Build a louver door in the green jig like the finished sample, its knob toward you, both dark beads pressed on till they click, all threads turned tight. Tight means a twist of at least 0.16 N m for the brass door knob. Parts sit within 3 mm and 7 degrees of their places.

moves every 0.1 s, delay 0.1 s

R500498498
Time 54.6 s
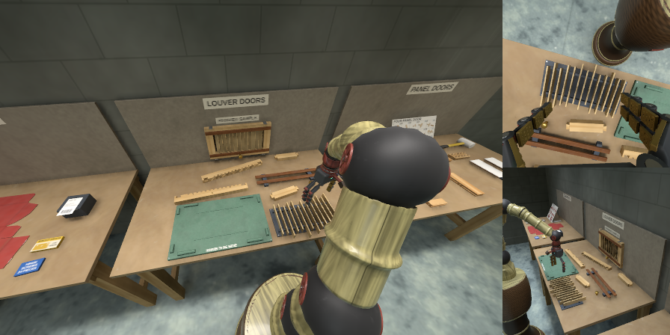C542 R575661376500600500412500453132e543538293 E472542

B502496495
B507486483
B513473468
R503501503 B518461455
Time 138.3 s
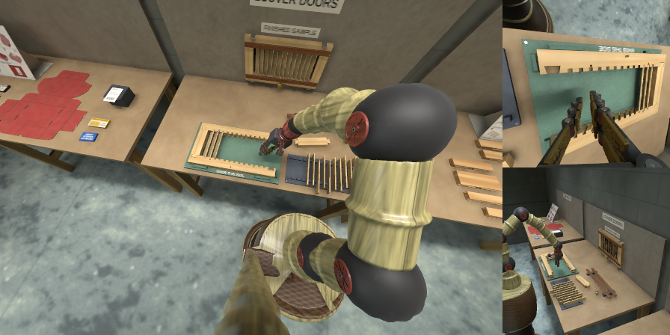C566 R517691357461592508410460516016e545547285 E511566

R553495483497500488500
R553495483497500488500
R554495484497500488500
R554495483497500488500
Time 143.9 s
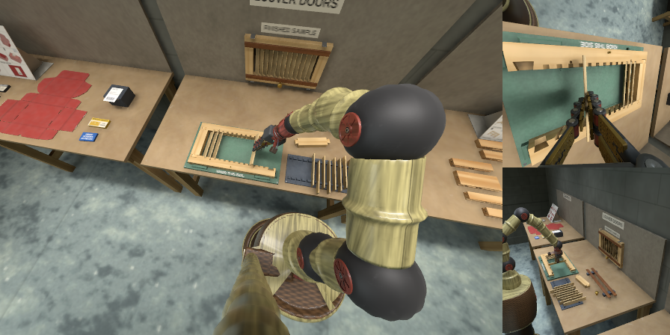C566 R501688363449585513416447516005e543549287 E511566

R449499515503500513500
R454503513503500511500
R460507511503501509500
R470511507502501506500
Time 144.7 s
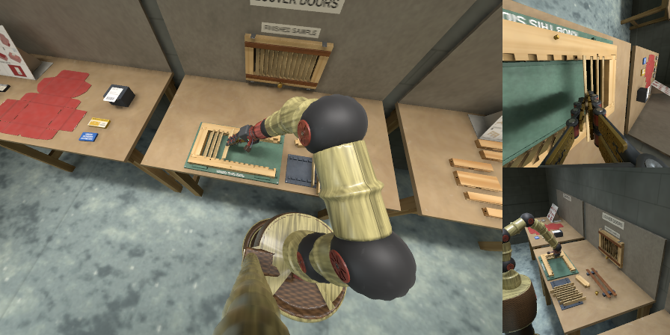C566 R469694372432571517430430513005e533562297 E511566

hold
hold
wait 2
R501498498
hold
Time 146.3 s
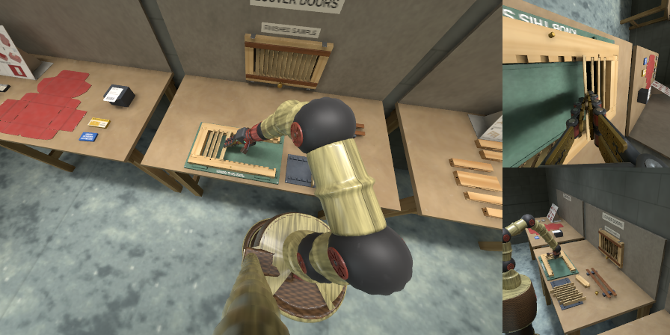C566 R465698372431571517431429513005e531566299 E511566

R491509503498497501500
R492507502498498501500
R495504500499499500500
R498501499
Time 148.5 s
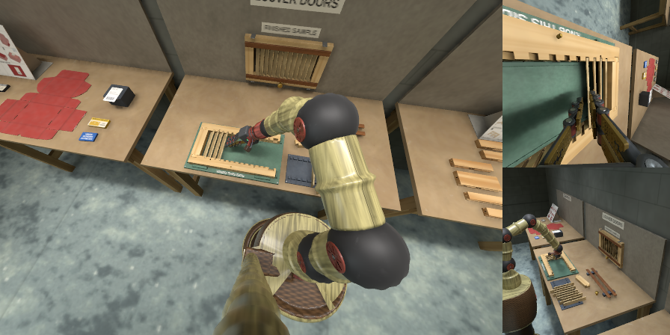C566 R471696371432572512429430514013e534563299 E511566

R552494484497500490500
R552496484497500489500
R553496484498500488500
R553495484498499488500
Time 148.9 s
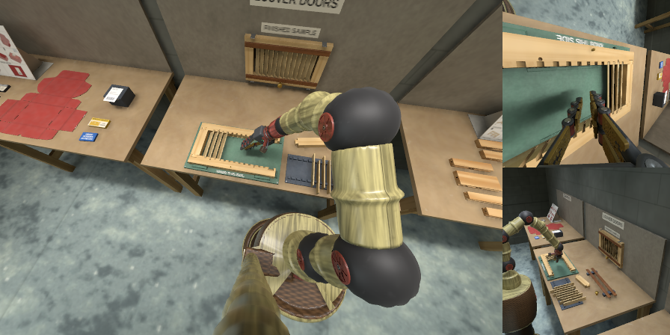C566 R492693365442581510421441515016e541555293 E511566

R553495483497499488500
R553496484497500488500
R553496484498500488500
R554496484498500488500
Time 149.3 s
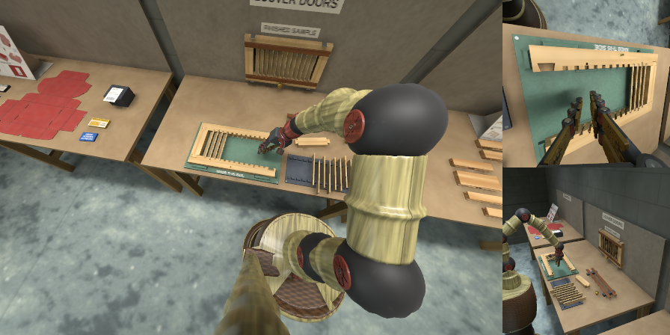C566 R515692359455589508412455516016e547548287 E511566

R554495484497500488500
R554495484497500488500
R554495484498500488500
R553495484498500488500
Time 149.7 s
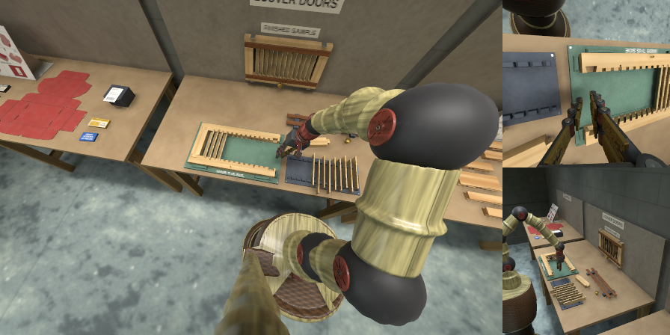C566 R537690352470595505406470518016e551544281 E511566

R553495483497500488500
R554496483497500488500
R554496485498500488500
R550499485498499488500
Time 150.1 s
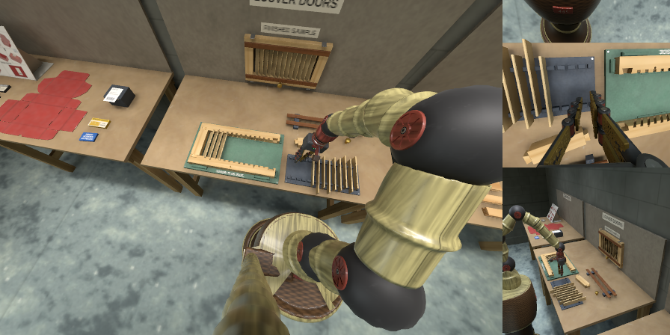C566 R560688346485599503403485518016e555541277 E511566

R544504486498499489500
R530513491498500492500
R516518496
R506515499
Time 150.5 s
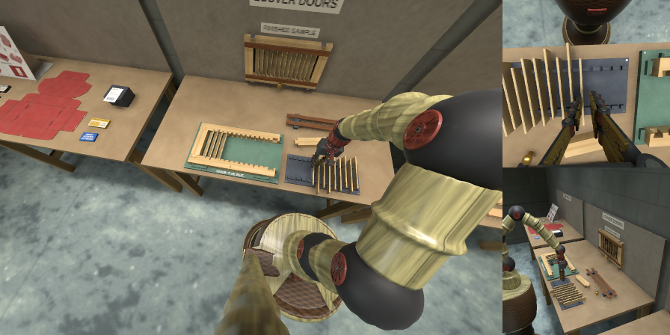C566 R578691341498600500402498518016e558541277 E511566

R501508499
R500502498
hold
hold
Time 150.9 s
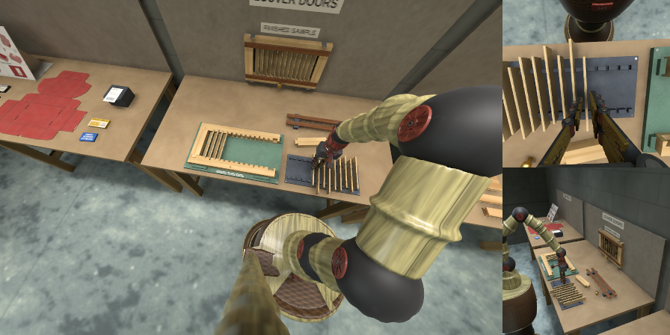C566 R579696340499600500402499518016e559543280 E511566

hold
R500502499
R500506499500500499500
R501511499
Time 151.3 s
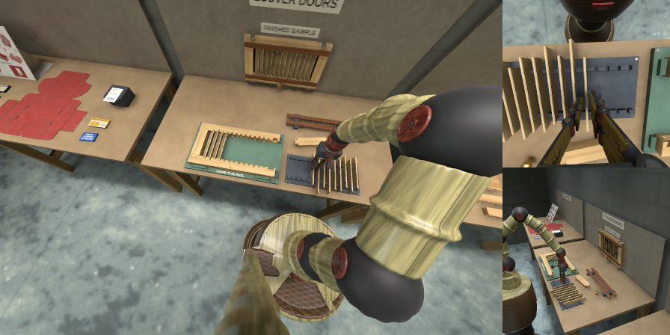C566 R579696340500600500402500518016e560543280 E511566

R501514499500500500484
R500512498
R500507499501500500500
R500502499
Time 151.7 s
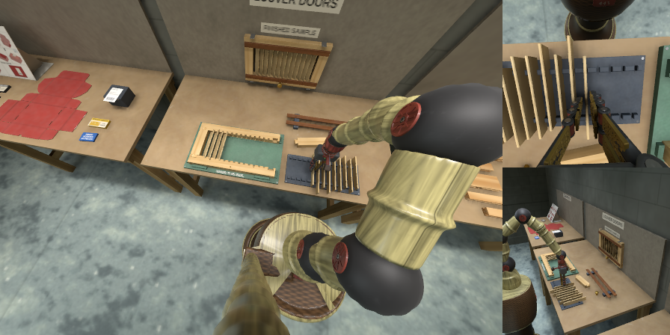C566 R579702340500600499402500518016e561546284 E511566

hold
hold
hold
hold
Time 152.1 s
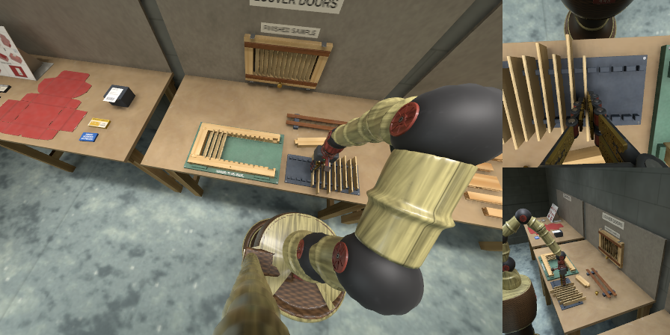C566 R579703340500600500402500518006e561546285 E511566

hold
hold
R501495499
R501489499
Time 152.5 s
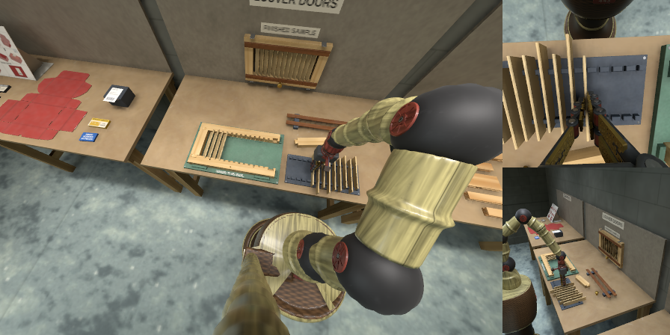C566 R579703340500600500402500518005e561547285 E511566

R500477499
R497468499500500501500
R482468504501500504500
R466475510502500508500
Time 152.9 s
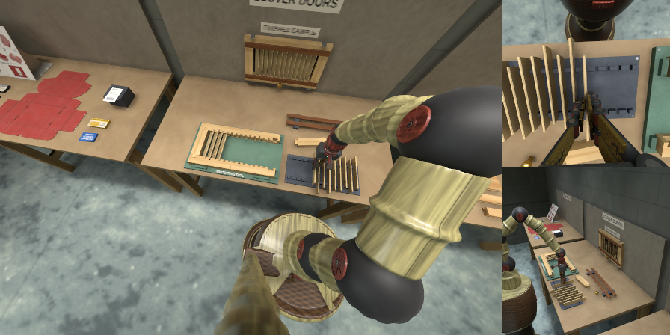C566 R578695340500600500402500518005e559542278 E511566

R454486514502500511500
R448495516502500512500
R446499516503500513500
R446499516504500514500
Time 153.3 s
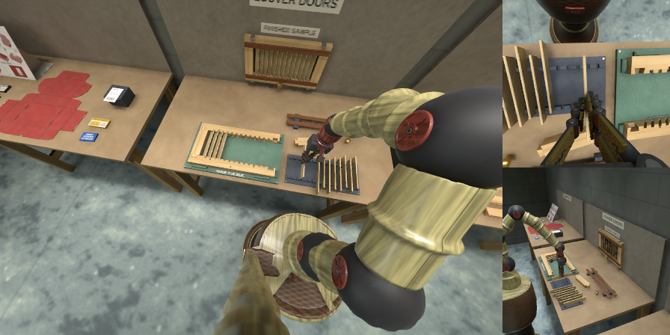C566 R561688346488599503402487518005e555540277 E511566

R446499515504501514500
R446499515504501514500
R446499515504500514500
R446499516504500514500
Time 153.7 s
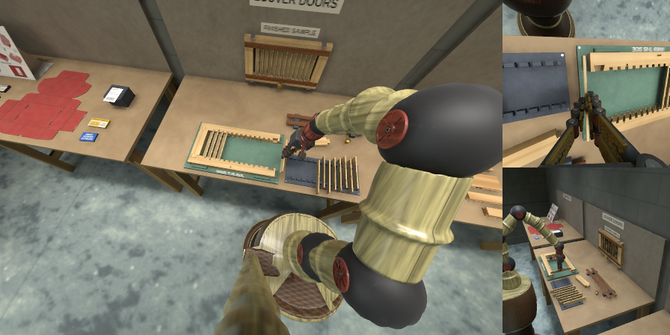C566 R537688353470595508407469518005e551542280 E511566

R446499516504500514500
R446498515504501514500
R446498515504501514500
R446498515504500514500
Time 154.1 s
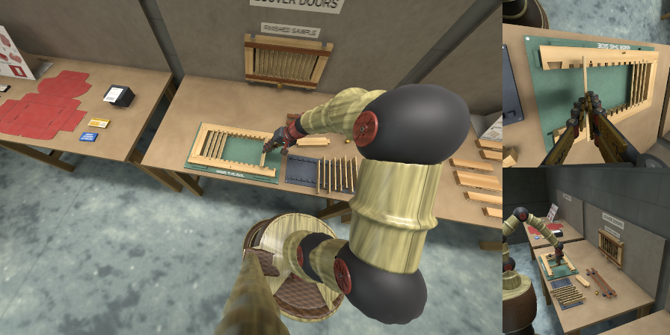C566 R514688360453588512414452517005e547547284 E511566

R447498515504500514500
R449499515504501513500
R454503513503501511500
R460507510502500509500
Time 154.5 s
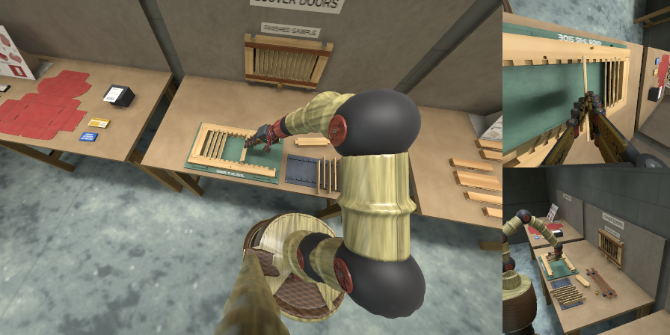C566 R490688367438577516424436514005e541553290 E511566

R469511507502500506500
R479512504
R489509501
R495504499
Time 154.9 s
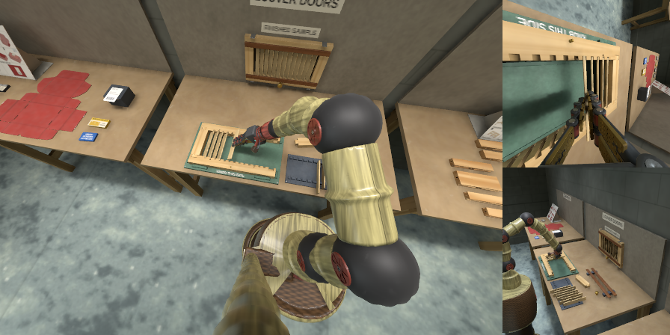C566 R477693370432571517430430513005e537560295 E511566

R499501499
hold
R501499499500500501500
hold
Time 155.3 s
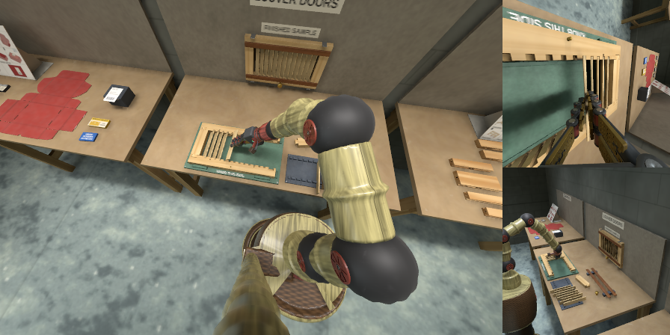C566 R475695371432571518430430513005e536562296 E511566

hold
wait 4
R500498498
R499499498
R498500498
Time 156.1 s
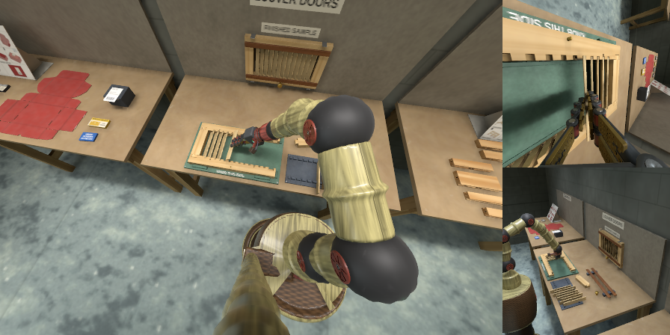C566 R475695371431570518431429513005e536562296 E511566

R497502499
R496503498
R495504498
R495503498
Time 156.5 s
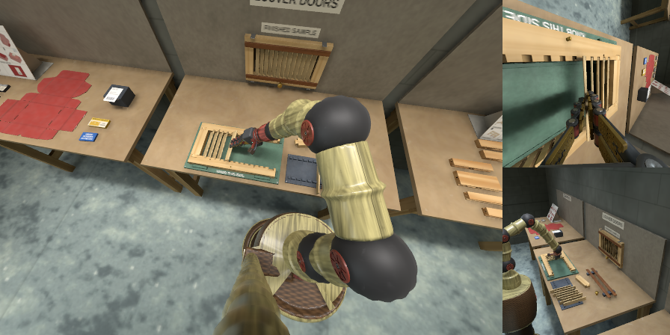C566 R473696370431571518431429513005e535563297 E511566

R495504499
R493506501499499500500
R491509502498499500500
R491509502498498500500
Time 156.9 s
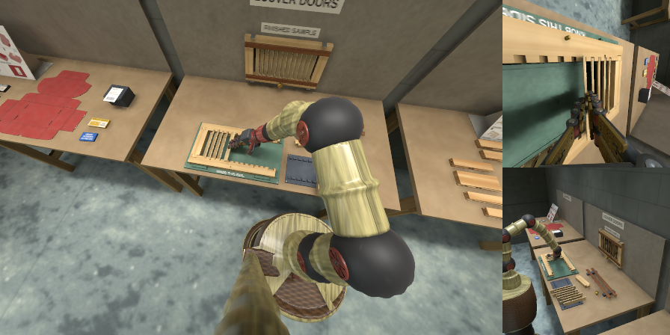C566 R470699371431571517430429513005e533565299 E511566

R492507502498498501500
R495504501
R497501500
hold
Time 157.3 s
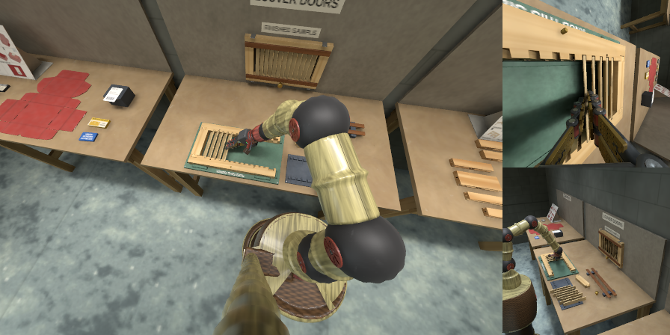C566 R467703372431571513430429514005e531569303 E511566

hold
R501498499500500500500
hold
hold
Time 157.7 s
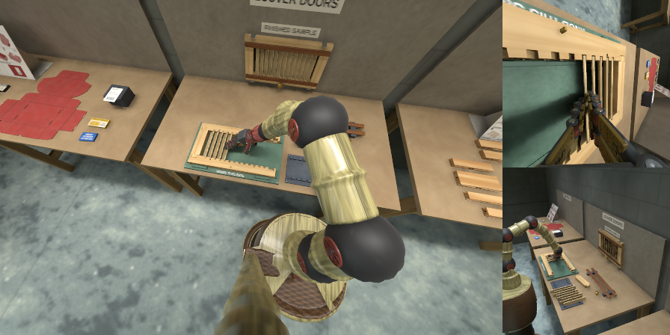C566 R466704372431571513430429513005e531569304 E511566

R501498499500500500510
R501498498500500500507
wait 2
R500498499
hold
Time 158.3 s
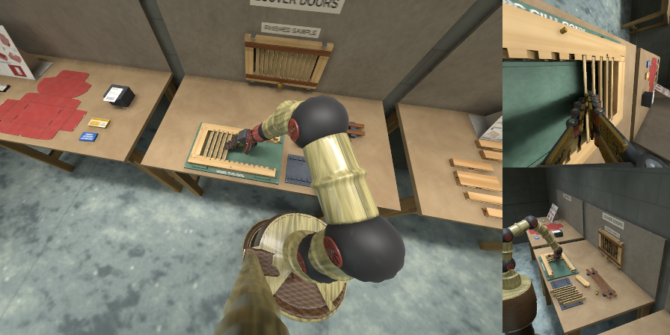C566 R467704372431571513430430513007e531569304 E511566

hold
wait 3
R502498498
hold
hold
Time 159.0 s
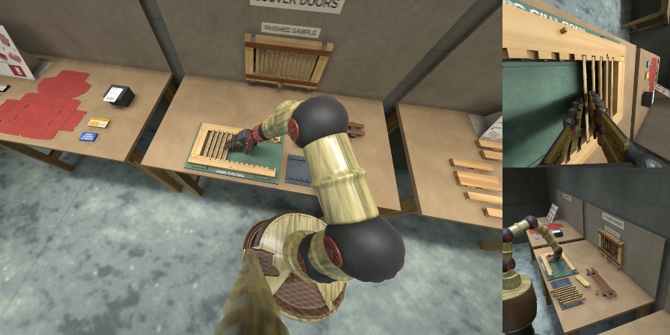C566 R467704372431571513430430513013e531569304 E511566

hold
R503495499
R506492498
R515484496
R525478493500500499500
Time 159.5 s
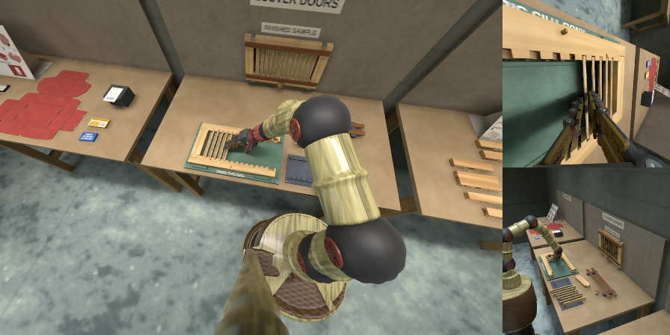C566 R468702372431571513430430514013e532568303 E511566

R537479488499500496500
R545484483498499494503
R550489482498499491500
R552494481498500489500
